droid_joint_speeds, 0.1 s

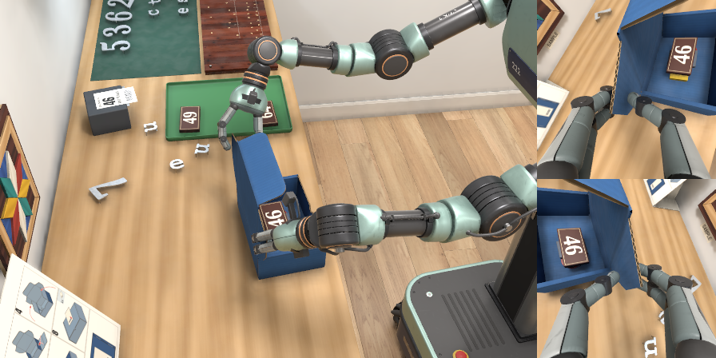R joints 54 5 49 40 -77 5, 765 -159 986, 43 56 -71, 90 -26 34, 18, tips 0 -18 146, 12 17 146, -12 18 146. L joints 53 4 51 39 -77 7, 762 150 985, 44 -55 -71, -90 -27 -34, 0, tips 0 9 145, 12 -7 146, -12 -6 146. Torso joints 728. Base. Camera 934 955 1957, -16 -70 -69, -98 22 0

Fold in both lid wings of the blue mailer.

[0.00, 0.00, 0.00, 0.00, 0.00, 0.00, 0.92, 0.000, 0.017, 0.002, 0.000, -0.024, 0.000, 0.000, -0.016, 0.000, 0.00, 0.00, 0.00, 0.00, 0.00, 0.00, 1.00, 0.000, 0.000, 0.000, 0.000, 0.000, 0.000, 0.000, 0.000, 0.000, 0.000, 0.000, 0.000, 0.00]
